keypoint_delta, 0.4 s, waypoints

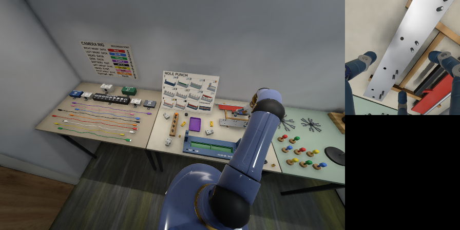R 524 725 529, 1 100 3, 14 -3 99, 98, tips 0 -57 147, 49 28 147, -49 28 147. Base. Camera 790, 0 79 62, 100 0 0

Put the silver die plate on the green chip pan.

R498542502497502499501500507t500499499i500500500m500500500 B500500500
